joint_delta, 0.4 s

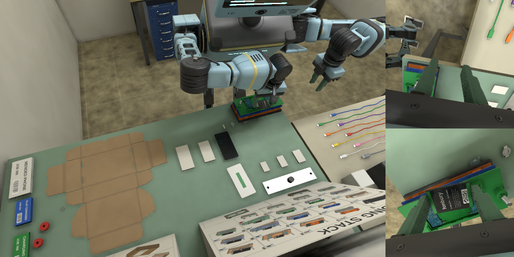R joints 139 7 -94 110 -73 82 -77, 356 44 107, 0 0 -100, -3 -100 0, 65. L joints 145 65 -87 136 -65 100 -9, 338 262 172, 0 0 -100, 99 14 0, 36. Torso joints 364. Base. Camera 901 -342 867, -52 7 -85, 14 99 0

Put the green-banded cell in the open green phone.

R481466503558472483487495 L500499500500500500501500 B500500500
